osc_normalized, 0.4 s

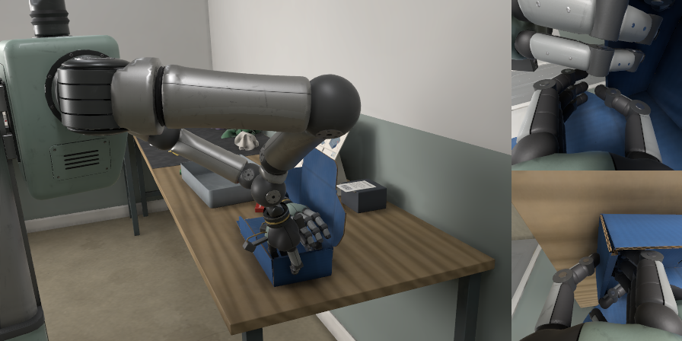R 492 -113 867, 31 7 -95, 11 99 11, 5, tips 0 -2 145, 23 23 145, 0 21 146, -23 18 147. L 561 -119 913, -2 -96 -27, 23 25 -94, 9, tips 0 6 138, 23 -21 146, 0 -21 147, -23 -21 147. Base. Camera -84 -971 1425, 47 83 -29, 86 -50 -5

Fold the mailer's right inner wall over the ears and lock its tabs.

[0.000, 0.000, 0.000, 0.000, 0.000, 0.000, 1.00, 0.000, 0.073, -0.051, 0.000, -0.041, -0.016, 0.000, -0.046, -0.011, 0.000, -0.038, -0.015, 0.001, -0.003, 0.092, 0.000, 0.000, 0.000, -0.08, 0.000, 0.036, -0.007, 0.000, -0.025, 0.002, 0.000, -0.024, 0.000, 0.000, -0.030, 0.002, 0.000, 0.000, 0.000]
